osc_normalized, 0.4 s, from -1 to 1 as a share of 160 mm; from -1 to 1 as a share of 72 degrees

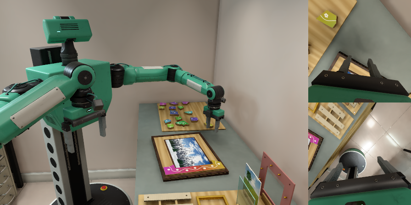R 447 -225 292, 0 -1 -100, 0 -100 1, 110. L 577 489 76, 0 0 -100, 93 -36 0, 51. Base. Camera 981 -581 638, -57 75 -35, 80 60 -1

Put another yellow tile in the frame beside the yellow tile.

[0.000, 0.000, 0.000, 0.000, 0.000, 0.000, -1.00, -0.175, 0.333, -0.001, 0.005, 0.008, 0.402, 0.07, 0.000, 0.000, 0.000]
